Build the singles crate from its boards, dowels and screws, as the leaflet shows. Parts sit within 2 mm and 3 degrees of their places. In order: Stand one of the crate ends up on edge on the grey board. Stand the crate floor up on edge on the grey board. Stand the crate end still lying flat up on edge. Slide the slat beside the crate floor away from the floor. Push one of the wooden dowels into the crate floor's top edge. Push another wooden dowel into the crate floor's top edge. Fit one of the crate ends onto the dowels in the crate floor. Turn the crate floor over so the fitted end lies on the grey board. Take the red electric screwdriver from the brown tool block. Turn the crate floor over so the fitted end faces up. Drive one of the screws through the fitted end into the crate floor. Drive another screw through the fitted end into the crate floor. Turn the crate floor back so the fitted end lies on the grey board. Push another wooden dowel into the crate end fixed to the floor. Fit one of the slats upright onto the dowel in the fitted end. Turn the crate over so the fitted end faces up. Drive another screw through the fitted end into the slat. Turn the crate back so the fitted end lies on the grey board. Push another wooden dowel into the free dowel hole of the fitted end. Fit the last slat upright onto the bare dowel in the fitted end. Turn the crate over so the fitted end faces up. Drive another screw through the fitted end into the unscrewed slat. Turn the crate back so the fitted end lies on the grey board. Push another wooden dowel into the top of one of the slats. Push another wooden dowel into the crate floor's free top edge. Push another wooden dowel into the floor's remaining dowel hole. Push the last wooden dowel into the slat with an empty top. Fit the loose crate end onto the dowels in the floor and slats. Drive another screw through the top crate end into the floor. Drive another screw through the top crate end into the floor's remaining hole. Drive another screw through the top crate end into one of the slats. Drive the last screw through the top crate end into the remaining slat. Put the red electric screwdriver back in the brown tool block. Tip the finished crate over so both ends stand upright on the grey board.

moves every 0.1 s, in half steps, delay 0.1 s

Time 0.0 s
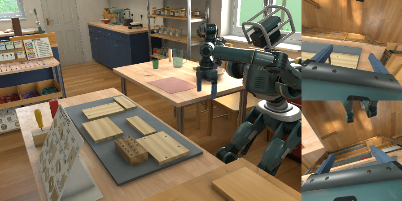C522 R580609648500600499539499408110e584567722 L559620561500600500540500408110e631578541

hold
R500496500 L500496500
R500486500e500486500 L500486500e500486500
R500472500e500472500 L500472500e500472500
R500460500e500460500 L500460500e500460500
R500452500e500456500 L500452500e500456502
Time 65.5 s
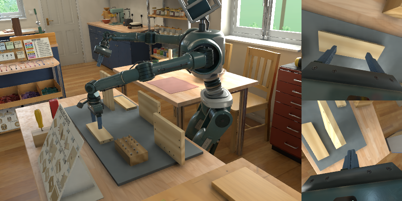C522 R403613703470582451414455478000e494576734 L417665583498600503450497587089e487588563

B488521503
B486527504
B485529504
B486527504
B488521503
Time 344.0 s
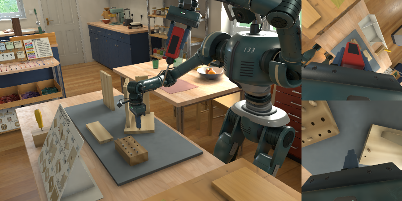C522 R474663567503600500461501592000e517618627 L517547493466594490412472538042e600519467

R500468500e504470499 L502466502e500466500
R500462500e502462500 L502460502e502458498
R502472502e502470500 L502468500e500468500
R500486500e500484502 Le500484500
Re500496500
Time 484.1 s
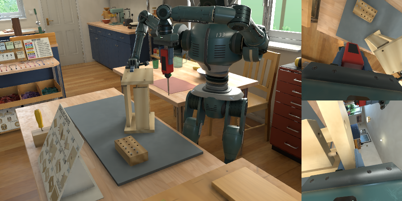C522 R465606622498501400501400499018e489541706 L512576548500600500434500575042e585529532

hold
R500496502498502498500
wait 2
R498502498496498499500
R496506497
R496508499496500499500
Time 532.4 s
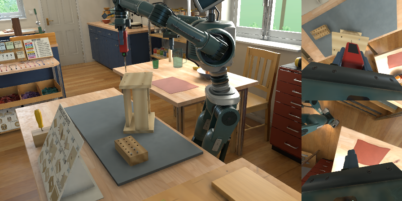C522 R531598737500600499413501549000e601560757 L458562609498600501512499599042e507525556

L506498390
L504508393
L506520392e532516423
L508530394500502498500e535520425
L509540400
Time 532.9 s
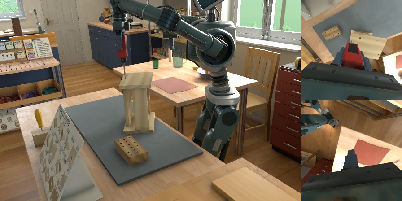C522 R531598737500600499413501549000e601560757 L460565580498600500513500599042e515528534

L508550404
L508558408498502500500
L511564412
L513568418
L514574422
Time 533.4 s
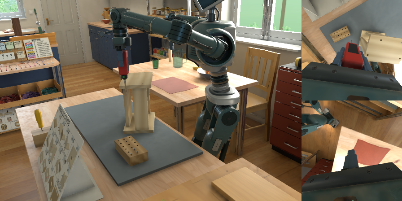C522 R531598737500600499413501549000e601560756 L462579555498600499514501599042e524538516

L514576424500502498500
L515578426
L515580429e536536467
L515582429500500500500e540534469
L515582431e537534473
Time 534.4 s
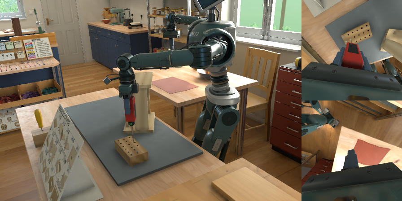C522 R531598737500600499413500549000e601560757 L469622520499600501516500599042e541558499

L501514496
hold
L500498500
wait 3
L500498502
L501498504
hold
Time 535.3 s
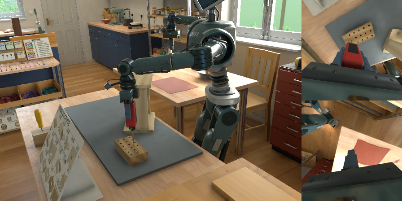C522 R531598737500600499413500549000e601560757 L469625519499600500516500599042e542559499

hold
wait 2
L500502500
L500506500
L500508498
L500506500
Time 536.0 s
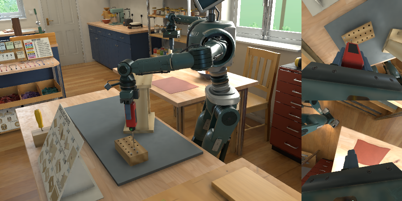C522 R531598737500600499413500549000e601560757 L469626520499600500516500599042e542560499

L500506500
L500506500
L500506500
L500504500
L500504500
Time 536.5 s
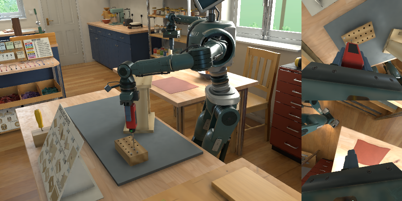C522 R531598737500600499413500549000e601560757 L469628520499600500516500599042e541560499

hold
hold
hold
hold
hold
hold
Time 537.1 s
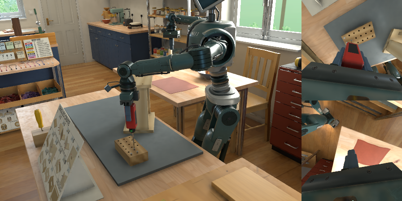C522 R531598737500600499413500549000e601560757 L469628520499600500516500599042e541560499

hold
hold
hold
hold
hold
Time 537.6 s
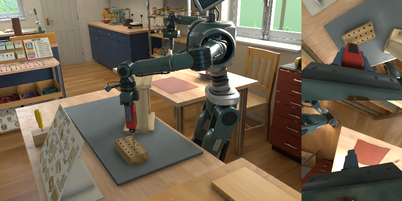C522 R531598737500600499413500549000e601560757 L469628520499600500516500599042e541560499

L500502500
L502500500
hold
hold
hold
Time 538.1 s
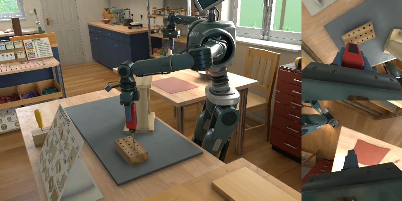C522 R531598737500600499413500549000e601560757 L470628520499600500516500599042e542560499

hold
hold
L500498498
L500494498
L500488498
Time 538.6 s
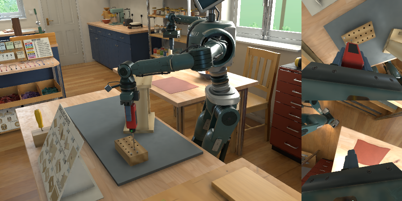C522 R531598737500600499413500549000e601560757 L470628519499600500516500599042e542560499

L498482500
L500478502
L500474502
L500468500
L500462500
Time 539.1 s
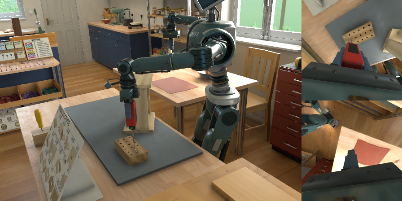C522 R531598737500600499413500549000e601560757 L470624519499600500516500599042e542559498

L500458500
L500456502
L501454508
L502456514
L503464520
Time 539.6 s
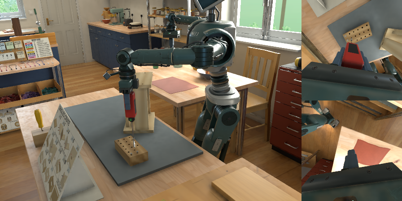C522 R531598737500600499413500549000e601560757 L470613520498600501516500599042e543557498

L503474522
L502486516
hold
hold
hold
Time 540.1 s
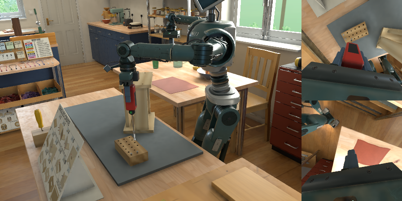C522 R531598737500600499413500549000e601560757 L470608524499600500516500599042e542556499

L498486512
L493472527
L488458544
L485448554e470470520
L484436563e469462524
L485426569500498502500
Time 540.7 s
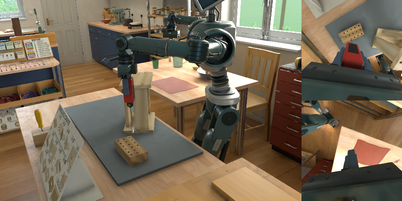C522 R531598737500600499413500549000e601560757 L467598534499600500516500599042e536550503

L487420572
L489418572
L493416571500498500500
L495416569
L497416569
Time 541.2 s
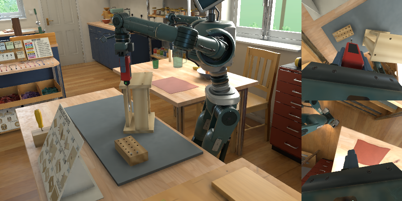C522 R531598737500600499413500549000e601560757 L465580551498600501515500599042e528541511

L499418571500498500500e476450549
L502422574e479450553
L500428579500498502500e477454557
L495442585500498502500e478452565
L489456588e481452573
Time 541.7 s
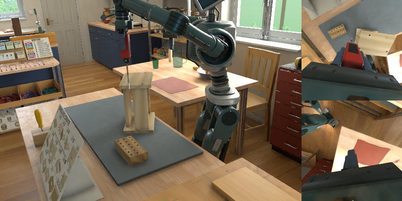C522 R531598737500600499413500549000e601560757 L465559570498600500513500599042e521529525

L485474589500498500500e477466572
L483490583e474482566
L482506567500498500500e476494551
L486514548e483500537
L490514530
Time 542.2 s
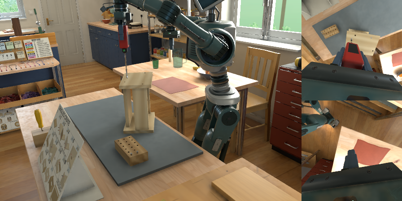C522 R531598737500600499413500549000e601560757 L461554592498600500512500599042e515522542

L496514515
L499508506
hold
hold
L496502501
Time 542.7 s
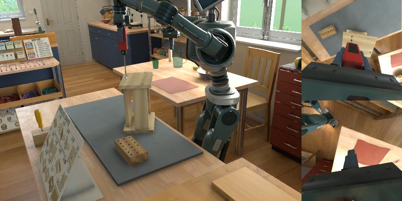C522 R531598737500600499413500549000e601560756 L460557596498600500512500599042e513522545

L490506501
L488508502
L490508501
L494512501
L498516500
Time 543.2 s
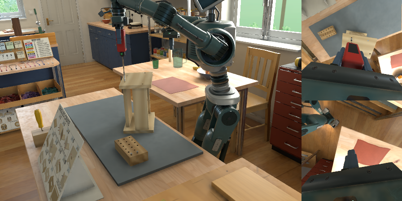C522 R531598737500600499413500549000e601560756 L457559596498600500511500599042e512523546

L500520500
L500518500
L502510500
L502502500
hold
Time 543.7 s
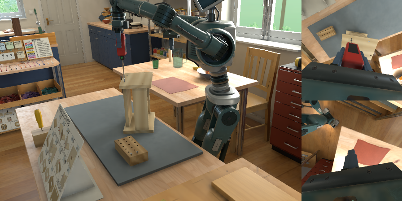C522 R531598737500600499413500549000e601560756 L457564596498600500512500599042e511525545

hold
L500504500
L500514500
L500522500
L500526500
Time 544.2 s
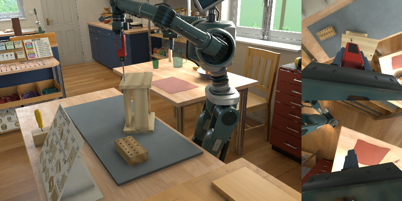C522 R531598737500600499413500549000e601560756 L457565596497600501511500599042e511526544

L500528500500500500500
L498530498
hold
hold
hold
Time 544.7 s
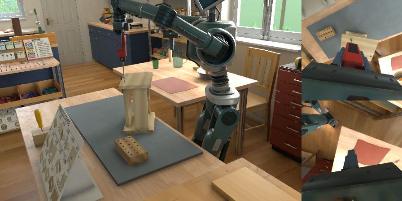C522 R531598737500600499413500549000e601560756 L457566596496600501510500599042e511526543

L498530500
L498534500
L496538501
L496538501
L496540501
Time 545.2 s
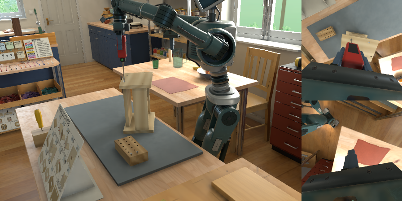C522 R531598737500600499413500549000e601560756 L458566596495600500510500600042e511526543

L496542501
L496542499
L496542499
hold
L496542501
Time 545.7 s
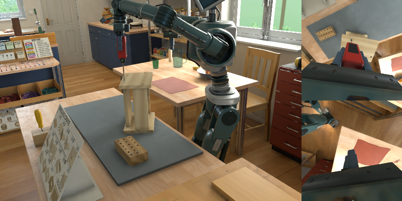C522 R531598737500600499413500549000e601560756 L458567596495600500509500600042e511527543

L496542501
L496542501
L496542501
L496542499
L496542499
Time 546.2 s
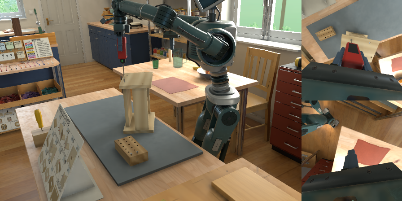C522 R531598737500600499413500549000e601560756 L458568596495600500509500600042e511527543

L496542501
L496542501
L496542501
L496544501
hold
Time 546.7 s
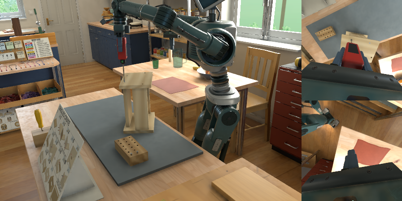C522 R531598737500600499413500549000e601560756 L458569596495600500509500600042e511527542

hold
L496544501
hold
hold
L496542499
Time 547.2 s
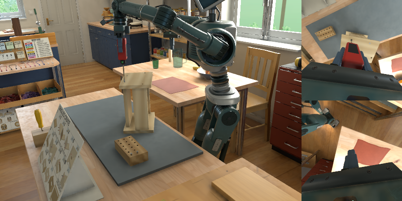C522 R531598737500600499413500549000e601560756 L458569596495600500508500600042e510527542

L496544501
hold
L496544501
hold
L496544501
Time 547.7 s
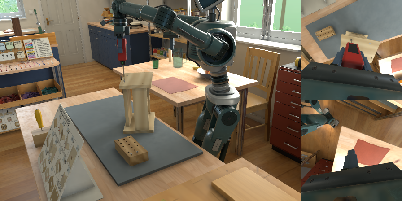C522 R531598737500600499413500549000e601560756 L458570596495600500508500600042e510528542

hold
L496542501
hold
L496542501
hold
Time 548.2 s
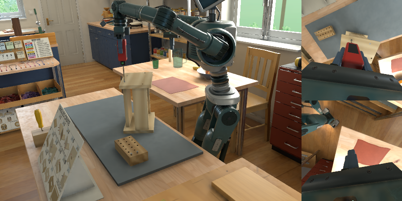C522 R531598737500600499413500549000e601560756 L458571596496600500508500600042e510528542

hold
L496540501
L496542501
hold
hold
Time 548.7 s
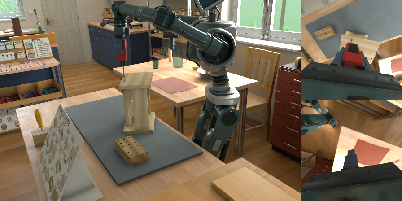C522 R531598737500600499413500549000e601560756 L457571596496600500507500600042e510528542

L496542501
hold
hold
L496542501
hold
